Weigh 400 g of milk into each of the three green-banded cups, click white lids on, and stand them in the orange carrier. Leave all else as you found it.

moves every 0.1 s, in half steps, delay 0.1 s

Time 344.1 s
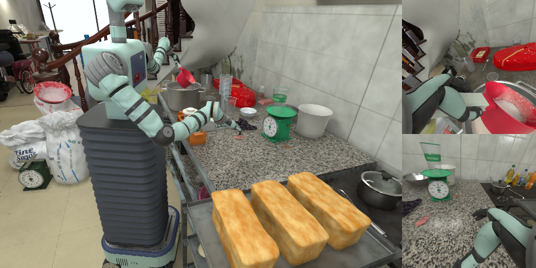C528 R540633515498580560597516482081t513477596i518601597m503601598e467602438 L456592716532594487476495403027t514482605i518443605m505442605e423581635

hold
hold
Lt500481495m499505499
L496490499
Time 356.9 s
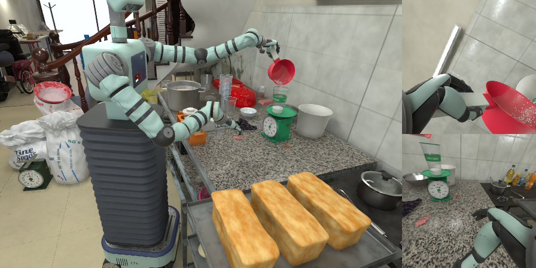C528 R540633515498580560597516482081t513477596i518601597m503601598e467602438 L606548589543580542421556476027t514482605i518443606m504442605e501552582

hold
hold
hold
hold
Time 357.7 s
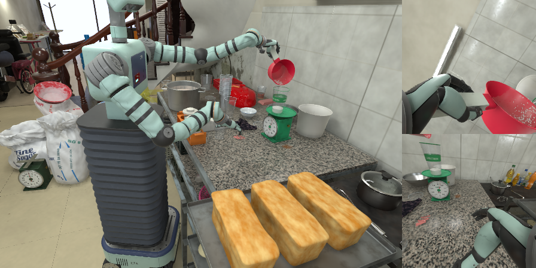C528 R540633515498580560597516482081t513477596i518601597m503601598e467602439 L606548589543580542421556476027t514482605i518443606m504442605e501552582

hold
L495496503
L494500524487500497500
L490502546474500497500
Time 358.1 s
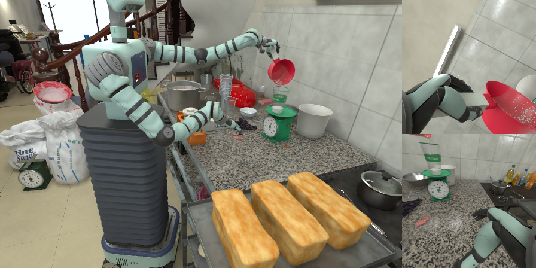C528 R540633515498580560597516482081t513477596i518601597m503601598e467602439 L606548590543580542421556476027t514482605i518443606m504442605e501552583

L475492552479496497500
L458482551490492501500
L438490562493486504500e479522547
L422502579491480505500e470534558
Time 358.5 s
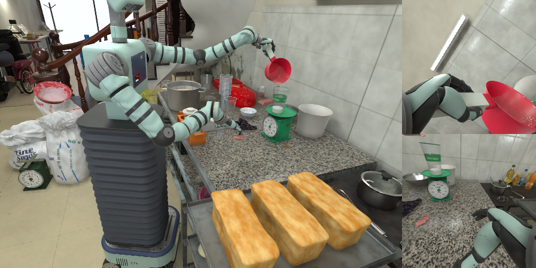C528 R540633515498580560597516482081t513477596i518601597m503601598e467602438 L601547600543585531422553466027t514482605i518443606m504442605e498555590

L414506587489478505500t500481495
L413508592488478507500
L413508592489478507500
L414510589489478507500
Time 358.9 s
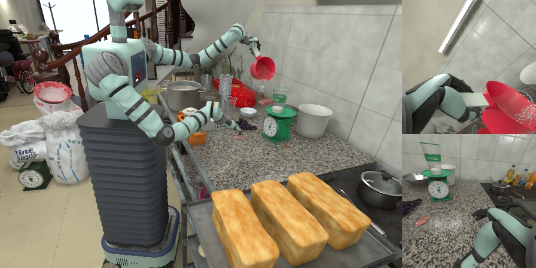C528 R540633515498580560597516482081t513477596i518601597m503601598e467602439 L583549619535589530427546450027t513482605i518443606m504442605e490564603

L412508588489478507500
L411508586489478507500
L409508586489476507500e464516536
L409508586490476509500e464512535
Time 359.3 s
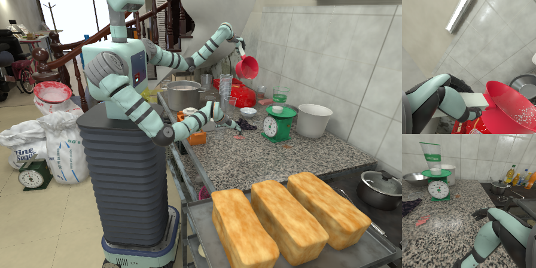C528 R540633515498580560597516482081t513477596i518601597m503601598e467601438 L567552637528592527433539437027t513482605i518443606m504442605e482570611

L407510585490478509500e466512530
L406510583489478507500e466512528
L406510581489478507500e465510526
L403510580488476507500e465506526
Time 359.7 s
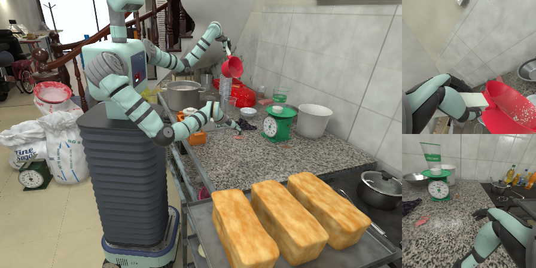C528 R540633515498580560597516482081t513477596i518601597m503601598e467602438 L544555658519596523444529422027t513482605i518443606m504442605e473574619

L403510578489476507500
L402512576489478507500
L400512574489478507500
L397514573489478507500
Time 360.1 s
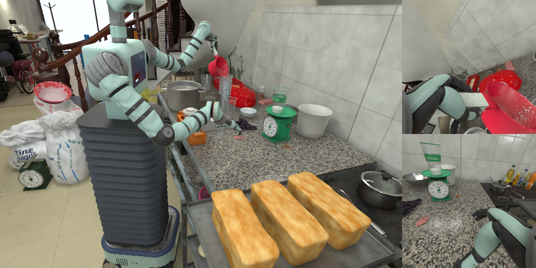C528 R540633515498580560597516482081t513477596i518601597m503601598e467602438 L523559676511598516457519412026t513482605i518443606m504442605e465575624

L397512573490478509500t503481495i498513496
L397512573489478507500e456486530
L397514571489478507500e452484531
L397514571489478507500e452480529
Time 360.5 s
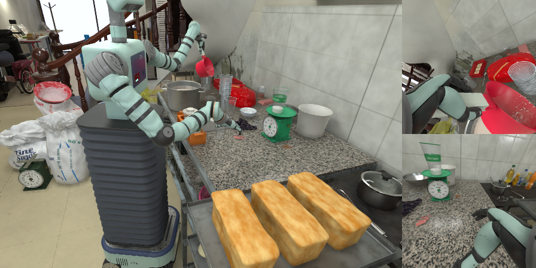C528 R540633515498580560597516482081t513477596i518601597m503601598e467602438 L503562690505599510469511406027t513482605i517443606m504442605e457574630

L402520567490478509500e453480527
L413526561492480508500e455482524
L434542547494484510500
L457558532497488511500
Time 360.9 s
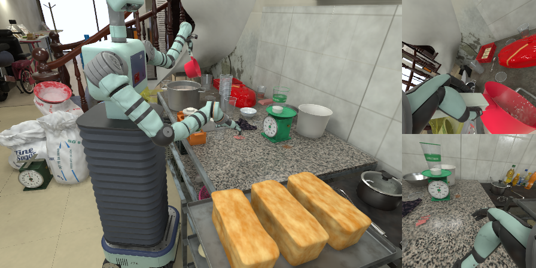C528 R540633515498580560597516482081t513477596i518601597m503601598e467602438 L481567705500600501484501401027t514482605i516443605m504442605e446570635

L482578519499492511500
L500590508501496512500t500481495i500512497m500506498
L508596500504498514500
L514596496503500512500
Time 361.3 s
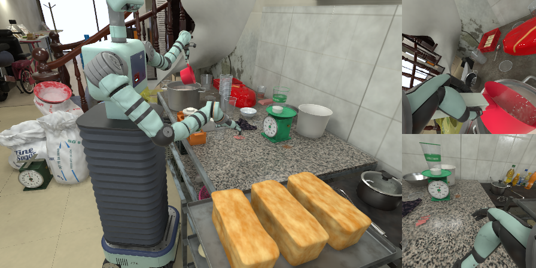C528 R540633515498580560597516482081t513477596i518601597m503601598e467601438 L474585712491600498492497400027t514482605i516443605m504442605e441575635

L509590495
L499580496
L497550497e484514496
L495520497
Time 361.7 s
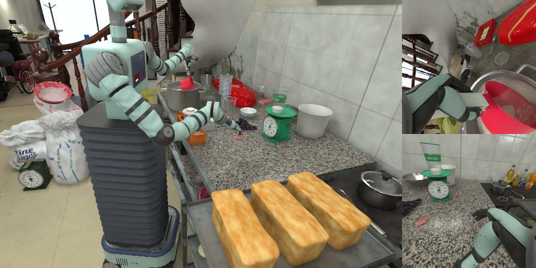C528 R540633515498580560597516482081t513477596i518601597m503601598e467602438 L476606712485599499492498400027t513482605i517442606m503442605e439583632

L489498499499500496500
L485482500498500492500
L487466499500500492500
L489458499
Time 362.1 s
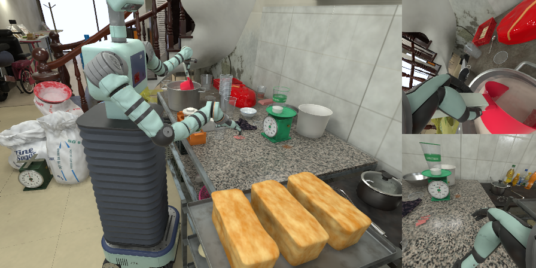C528 R540633515498580560597516482081t513477596i518601597m503601598e467601438 L475607713488599498492498400027t513482605i517442606m503442605e436583632

L489460499499500496500
L487466497498500494500
L473476499498500484500
L455484504495500472500
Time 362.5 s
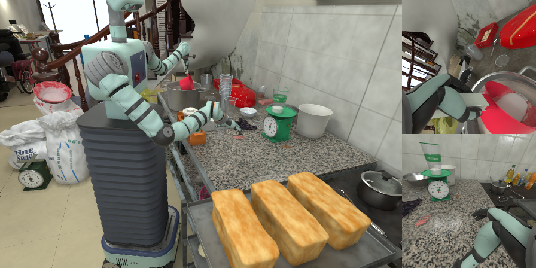C528 R540633515498580560597516482081t513477596i518601597m503601598e467601438 L473600713492600498492498400027t513482605i517442606m503442605e435582633

L444482507496500468500t500481495
L444476507495500466500
L449472503496500468500
L459470503497500474500
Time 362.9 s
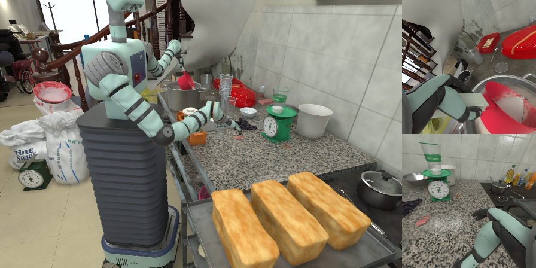C528 R540633515498580560597516482081t513477596i518601597m503601598e467601438 L463597714516599495491496401027t513482605i517442606m503442605e428585632

L471474501497500480500
L479480499498500484500
L485488500499500490500
L489492499498500494500
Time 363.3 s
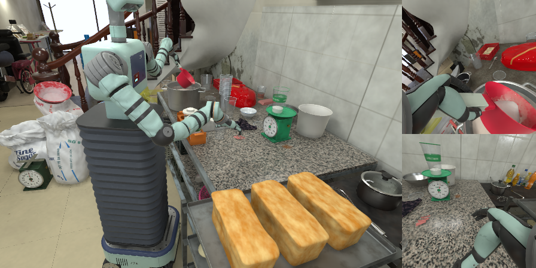C528 R540633515498580560597516482081t513477596i518601597m503601598e467601438 L457592715531595493490495401027t512481605i517442606m503442605e425585632

hold
L497494497
hold
L499492498
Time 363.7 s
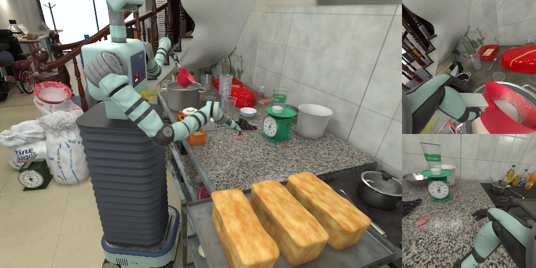C528 R540633515498580560597516482081t513477596i518601597m503601598e467601438 L456591715534594492490495401027t512481605i517442606m503442605e425585633

hold
hold
L497496497
hold
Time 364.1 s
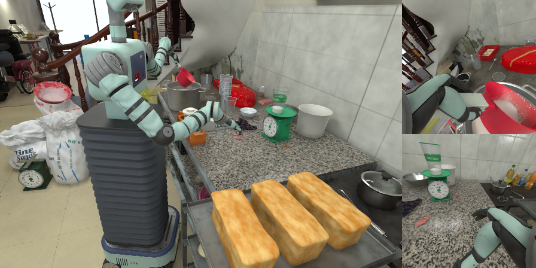C528 R540633515498580560597516482081t513477596i518601597m503601598e467601438 L456591715534594492490495401027t512481605i517442606m503442605e425585633

hold
hold
hold
L499494498
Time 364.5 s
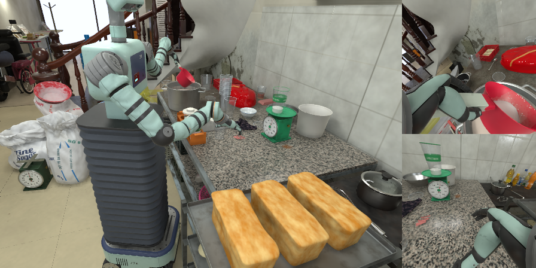C528 R540633515498580560597516482081t513477596i518601597m503601598e467601438 L456591715534594492490495401027t512481605i517442606m503442605e425585633

hold
hold
hold
L493480496501500496500
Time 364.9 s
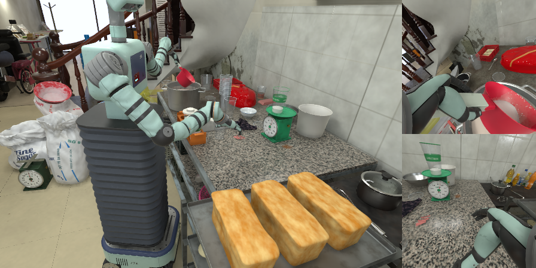C528 R540633515498580560597516482081t513477596i518601597m503601598e467601438 L456591715534594492490495401027t512481605i517442606m503442605e425584633

L492462492500500492500
L498448486499500490500
L510440477501502489500
L536444465504508491500
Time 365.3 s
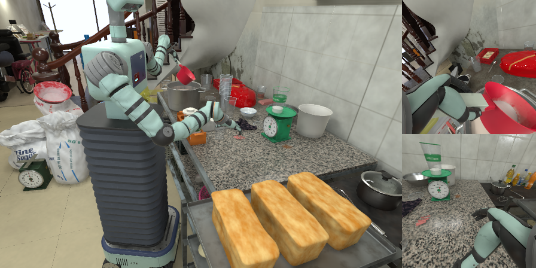C528 R540633515498580560597515482081t513477596i518601597m503601598e467601438 L456585714538592492490495401027t512481605i517442606m503442605e426583633

L562452454505512495500
L577456448505512497500
L583460447507512496500
L585462444507514494500
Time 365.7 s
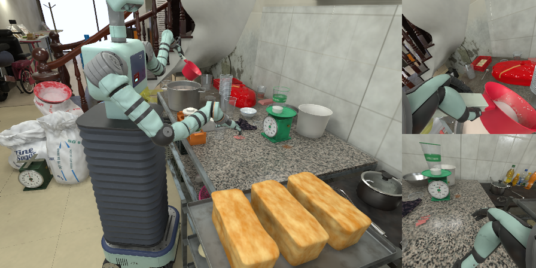C528 R540633515498580560597515482081t513477596i518601597m503601598e467601438 L469574705542591493483500402027t512481605i517442606m503442605e433584633

L585462444505514495500
L585460444505514497500
L585460444507514496500
L585462444507514494500
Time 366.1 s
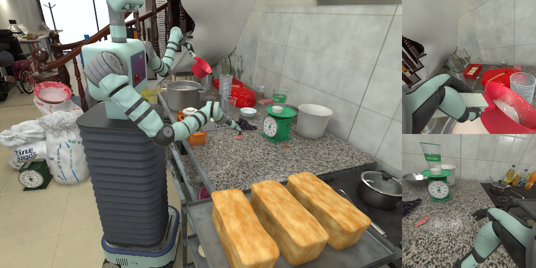C528 R540633515498580560597515482081t513477596i518601597m503601598e467601438 L488567694543590493473506404027t512481605i517443606m503442605e441584631

L586464444507516496500
L586466442507516496500
L584468441507514494500
L584472441507514494500
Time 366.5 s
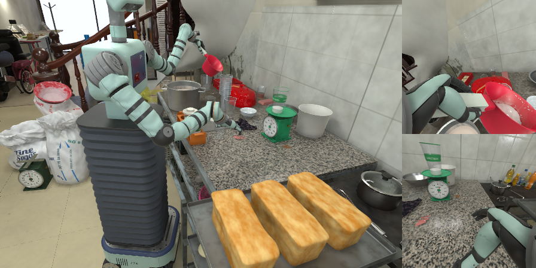C528 R540633515498580560597516482081t513477596i518601597m503601598e467601438 L508560682544590494463512408027t512481605i517443606m503442605e450581629

L584474441507514496500
L583476439507514496500
L583478439507514494500
L582482437507516494500
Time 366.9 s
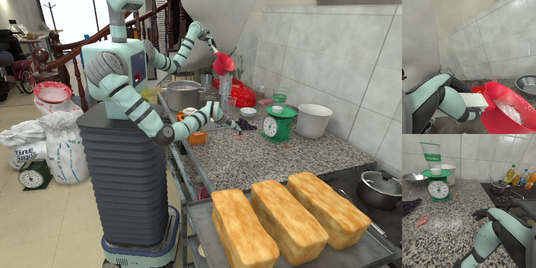C528 R540633515498580560597515482081t513477596i518601597m503601598e467601438 L527555669545589495454518413027t512481605i517443606m503442605e459578627

L582484435509516495500
L582486435509514495500
L582488435507514494500
L581492433507514494500
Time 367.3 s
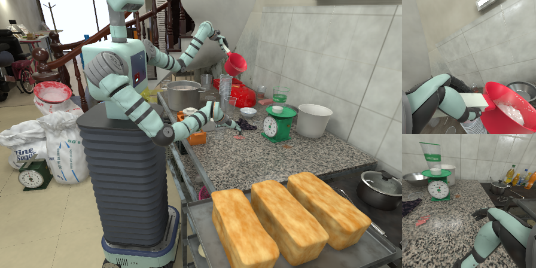C528 R540633515498580560597515482081t513477596i518601597m503601598e467601438 L546552656546589495446524420027t512482605i517443606m503442605e468575623

L581494433509514494500
L583496430509516494500
L580498429507516496500
L580498429507514496500
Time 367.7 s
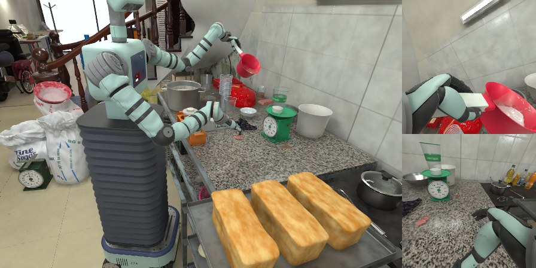C528 R540633515498580560597515482081t513477596i518601597m503601598e467602438 L565551642548588495438530427027t512482605i517443606m503442605e477571616

L581498431509514494500
L581500431509516494500
L581500431509514495500
L579500431509514495500
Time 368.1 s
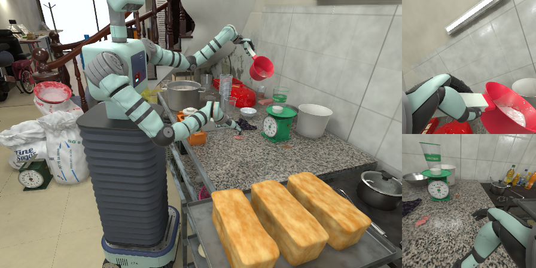C528 R540633515498580560597516482081t513477596i518601597m503601598e467602438 L584552627549587495431535437027t512482605i517443606m503442605e486566608

L574500435507514494500
L555506448505510495500
L535510462507506496500
L519498464516504500500
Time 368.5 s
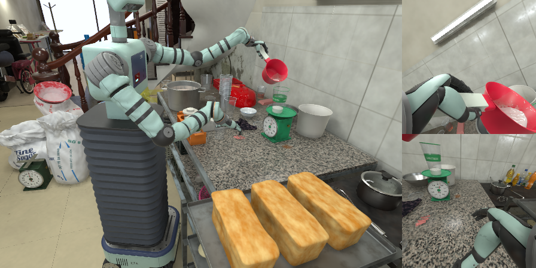C528 R540633515498580560597516482081t513477596i518601597m503601598e467602439 L600554614550586495426540445027t512481605i517443606m503442605e494558598

L508484461526502503500
L503480458528500503500
L501484456528500503500
L502482460525500502500
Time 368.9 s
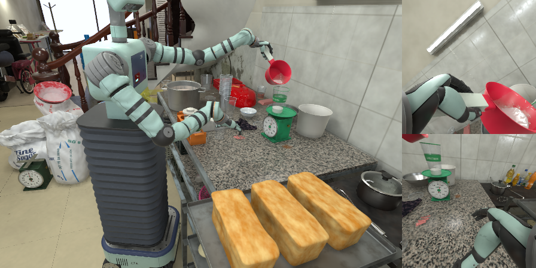C528 R540633515498580560597515482081t513477596i518601597m503601598e467602439 L604553607548587508425546453027t512481605i517443606m503442605e497556593

L503482464523500502500
L501484467522500505500
L501482465521500503500
L500484463523500502500t502481495i501513496
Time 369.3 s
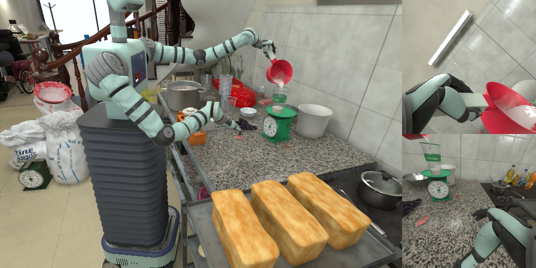C528 R540633515498580560597516482081t513477596i518601597m503601598e467602439 L605550599546586525423552462027t512481605i517443606m503442605e499554588

L500486463523500502500
L500490463522500505500
L501490465519500503500
L500492477513500501500
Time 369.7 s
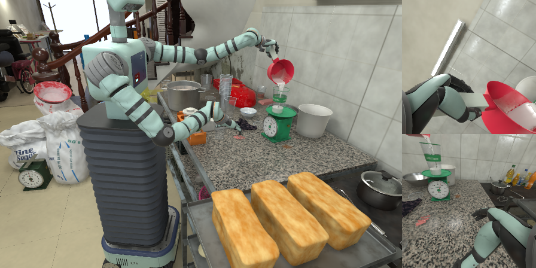C528 R540633515498580560597516482081t513477596i518601597m503601598e467602439 L606548592543581539422555472026t512481605i518443606m504442605e501552582

hold
hold
hold
hold
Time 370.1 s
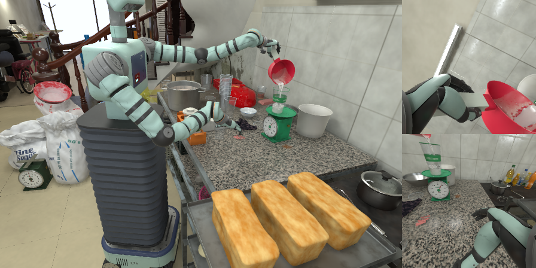C528 R540633515498580560597516482081t513477596i518601597m503601598e467602439 L607547590543579544421556475026t512481605i519443605m504442605e501551580

Lt503481495
L493496498
hold
hold
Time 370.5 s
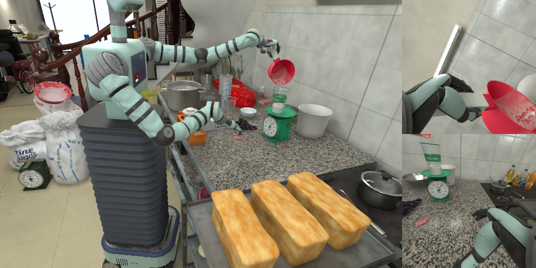C528 R540633515498580560597516482081t513477596i518601597m503601598e467602439 L607547590543579543421556475026t512481605i519443605m504442605e501552581

hold
hold
hold
Lt504481495
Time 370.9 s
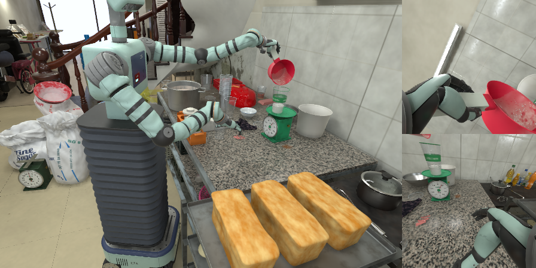C528 R540633515498580560597516482081t513477596i518601597m503601598e467602439 L607547590543579543421556475026t512481605i519443605m504442605e501552581

hold
hold
hold
L489500522485500498500
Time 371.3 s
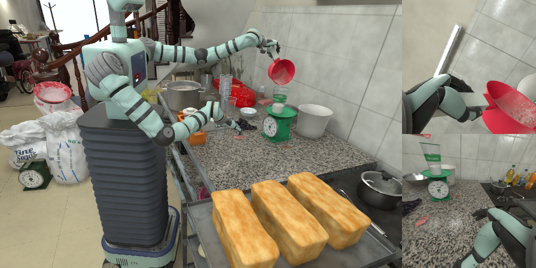C528 R540633515498580560597516482081t513477596i518601597m503601598e467602439 L607547590543579543421556475026t514482605i519443606m504442605e501552581

L483502544472500497500
L472494549479498497500e490512540
L458484551490492501500e486512541
L436490565491484505500
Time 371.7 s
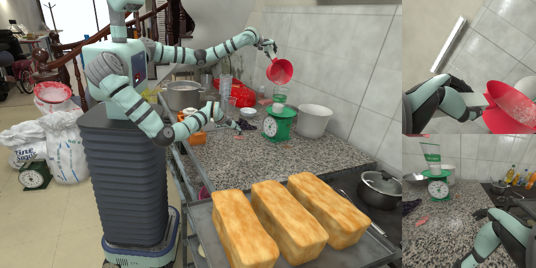C528 R540633515498580560597516482081t513477596i518601597m503601598e467602438 L604548597544584532422553467026t514482605i519443606m504442605e499554587

L420502579489480505500
L414508587489480505500
L413508592489478507500
L413508592489478507500
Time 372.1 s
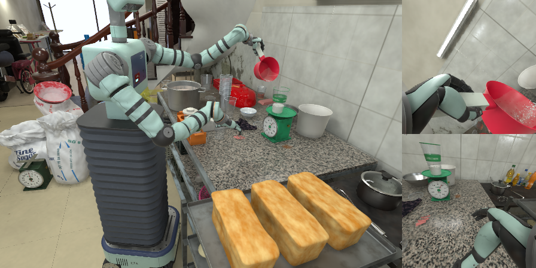C528 R540633515498580560597516482081t513477596i518601597m503601598e467602439 L588549614537588531426548453026t514482605i519443605m504442605e493563598

L412508590489478507500
L412508590489476507500
L412508588489476507500e467518538
L409510586489478507500
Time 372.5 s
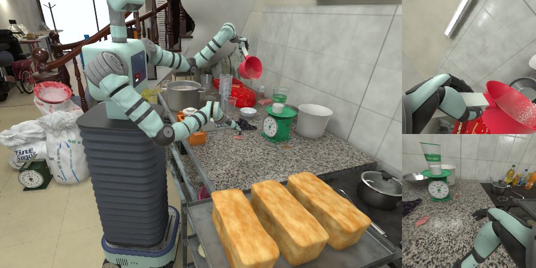C528 R540633515498580560597516482081t513477596i518601597m503601598e467602438 L568551634528592528433540438026t514482605i519443605m504442605e485570607

L407510585489478507500
L407508585489478507500
L406510583490478509500
L404512582488478509500
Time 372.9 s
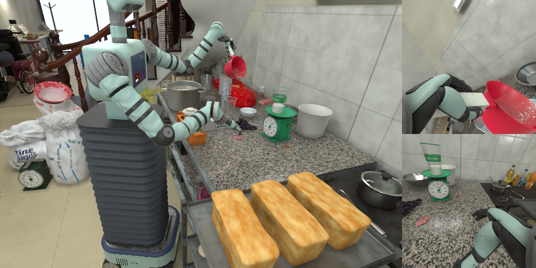C528 R540633515498580560597516482081t513477596i518601597m503601598e467602438 L548554653521595524442531425026t514482605i519443605m504442605e477575614

L403510580488478507500e466504528
L403510578489476507500e465502530
L400512576489476507500e466502528
L398514575489478507500t501481495e465500526
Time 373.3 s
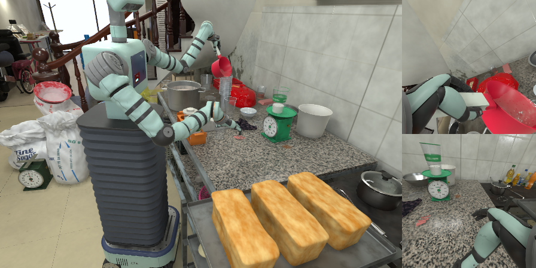C528 R540633515498580560597516482081t513477596i518601597m503601598e467601438 L527558671512598518454521414026t514482605i519443605m504442605e470576620

L398512575489478507500e464494528
L397512573489478507500e461492531
L395514571489478507500e459490532
L395514571489478507500e456486530
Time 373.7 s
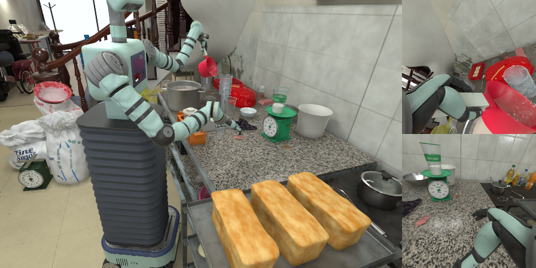C528 R540633515498580560597516482081t513477596i518601597m503601598e467602438 L505562688506599510468512406026t514482605i519443605m504442605e461576626

L397514571489478507500e452480531
L404520567490480509500e450480530
L413528561492482508500
L434544547494484508500
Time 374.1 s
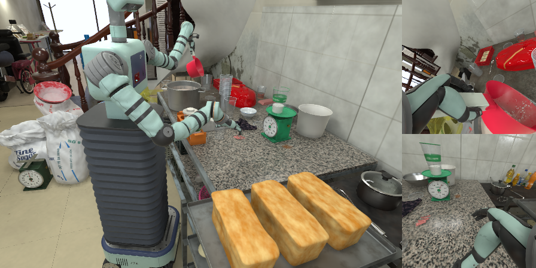C528 R540633515498580560597516482081t513477596i518601597m503601598e467601438 L483566704500600502483502402026t513482605i519443605m504442605e451572633

L455562533496488507500
L478582518500494508500
L493594506500496508500
L502598499500498508500
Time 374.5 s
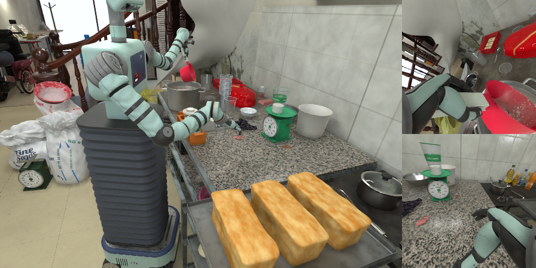C528 R540633515498580560597516482081t513477596i518601597m503601598e467601438 L472577711495600498491497400026t513482605i519443605m503443605e443575635

L508596498502500508500e476538486
L505590497e474534488
L499580496
L495552497
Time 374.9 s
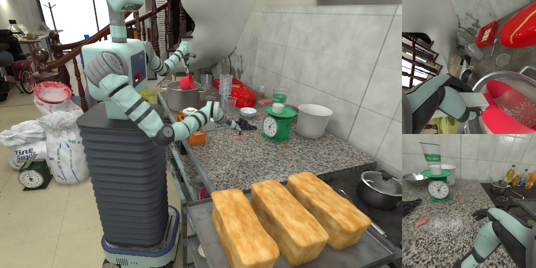C528 R540633515498580560597516482081t513477596i518601597m503601598e467601438 L474602712489599498492497400026t513482605i519443605m503443605e438584631

L495520497
L491498498499500496500t501484496i498511497m500504498
L487484499500500492500t501486497i498509498m500503499
L485468500500500492500
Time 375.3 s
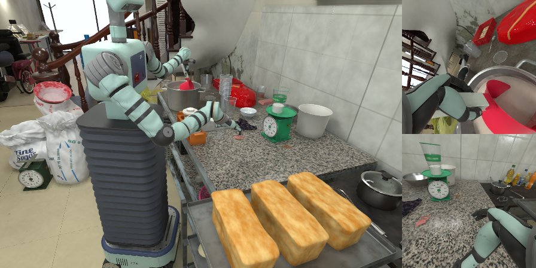C528 R540633515498580560597516482081t513477596i518601597m503601598e467602438 L473609712490600498492497400026t513482605i519443605m503443605e436587630

L487458499498500494500m501504499
L491460498499500496500
L489468499500500494500
L473476501498500484500
